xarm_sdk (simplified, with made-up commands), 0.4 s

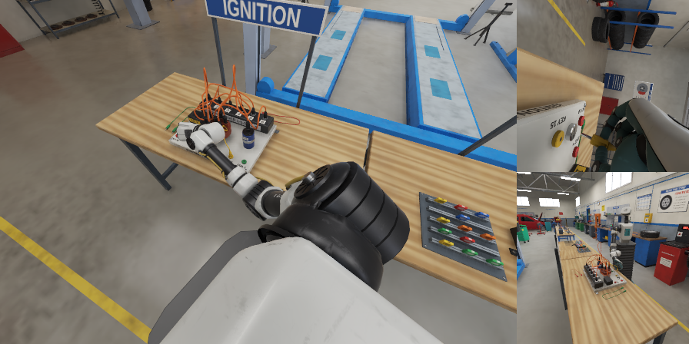R 670 -316 99, 70 -46 -55, 58 81 7, 2, tips 17 34 106, 20 57 108, 7 45 63, -10 43 56, -22 41 51. Base. Head -50 55. Camera 48 -59 664, 35 -44 -83, -76 -64 2
arm.set_servo_cartesian([669.8, -315.9, 99.1, 172.7, 56.6, 138.4])
arm.set_gripper_position(15)
arm.move_thumb(17.5, 34.0, 106.1)
arm.move_index(19.7, 56.6, 108.4)
arm.move_middle(6.7, 45.0, 62.7)
arm.move_ring(-10.4, 42.7, 55.6)
arm.move_little(-21.9, 41.4, 50.7)
base.move(0.0, 0.0, 0.0)
head.move(-49.9, 55.1)

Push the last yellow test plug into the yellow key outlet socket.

arm.set_servo_cartesian([675.5, -325.6, 82.0, 180.1, 61.7, 149.8])
arm.set_gripper_position(0)
arm.move_thumb(18.5, 41.0, 103.2)
arm.move_index(20.2, 49.6, 104.4)
arm.move_middle(6.7, 44.5, 63.0)
arm.move_ring(-10.7, 42.9, 55.4)
arm.move_little(-21.2, 40.9, 51.0)
base.move(-0.1, 0.1, 0.0)
